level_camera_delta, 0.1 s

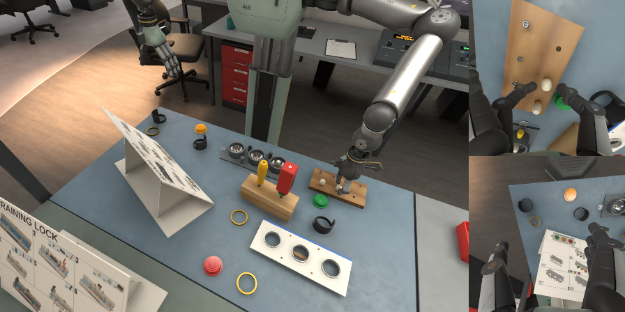R -277 440 871, 0 100 0, 90 0 -44, 126, tips 0 -75 145, 23 74 147, 0 74 147, -23 74 147. L 397 708 522, -1 100 0, -19 0 -98, 32, tips 0 26 145, 23 -102 129, 0 -24 146, -23 -102 129. Base. Camera 759, 2 73 68, 100 -2 0

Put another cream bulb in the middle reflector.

R500500500i500500500 L500501500500500500497t500497500i500500500m500502500r500501501 B500500500
